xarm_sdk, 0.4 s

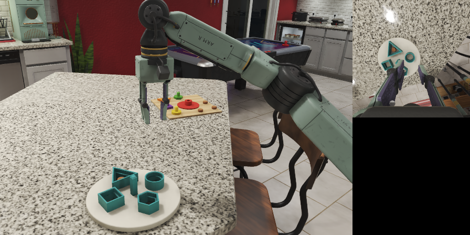R 670 -378 219, 0 0 -100, -99 -13 0, 34. Base. Camera 775 346 514, -20 -90 -38, -98 21 2
arm.set_servo_cartesian([670.1, -378.5, 219.5, -180.0, -0.1, -82.6])
arm.set_gripper_position(243)
base.move(0.0, 0.0, 0.0)

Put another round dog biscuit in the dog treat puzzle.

arm.set_servo_cartesian([670.1, -378.5, 219.4, -180.0, 0.0, -82.6])
base.move(-75.1, -71.7, 2.1)
